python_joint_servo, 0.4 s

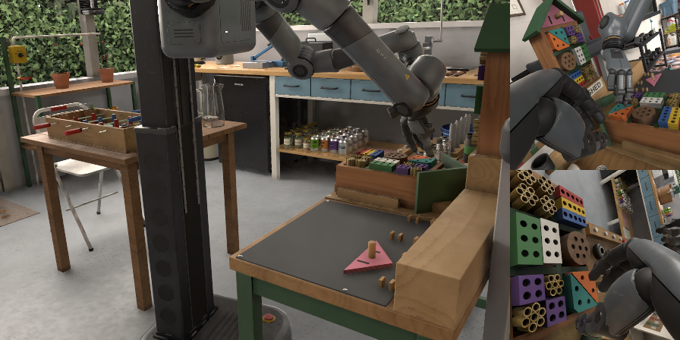R joints 84 33 -127 60 7 42 33, 626 -24 132, 34 18 -92, -50 86 -2, 45, tips 17 17 124, 27 82 125, 6 76 125, -13 40 67. L joints 18 33 0 89 93 -79 -44, 571 205 210, -7 -53 -85, -52 74 -42, 10, tips 17 -34 123, 25 -60 124, 6 -60 125, -14 -60 121. Torso joints 784. Base. Camera 702 -1224 441, -38 88 -29, 92 39 -3
right.servo_j([1.465, 0.574, -2.209, 1.043, 0.122, 0.740, 0.574])
right.gripper.move(0.045)
right.move_thumb(0.017, 0.017, 0.124)
right.move_index(0.027, 0.082, 0.125)
right.move_middle(0.006, 0.076, 0.125)
right.move_ring(-0.013, 0.040, 0.067)
left.servo_j([0.316, 0.568, 0.005, 1.551, 1.616, -1.376, -0.773])
left.gripper.move(0.010)
left.move_thumb(0.017, -0.034, 0.123)
left.move_index(0.025, -0.060, 0.124)
left.move_middle(0.006, -0.060, 0.125)
left.move_ring(-0.014, -0.060, 0.121)
torso.move(0.784)
base.move(0.000, 0.000, 0.000)

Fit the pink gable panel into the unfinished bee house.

right.servo_j([1.440, 0.853, -2.169, 1.330, 0.184, 0.555, 0.546])
right.gripper.move(0.042)
right.move_index(0.026, 0.076, 0.125)
right.move_ring(-0.013, 0.040, 0.066)
left.servo_j([0.319, 0.567, 0.005, 1.546, 1.616, -1.376, -0.776])
left.move_thumb(0.016, -0.034, 0.124)
left.move_index(0.024, -0.060, 0.125)
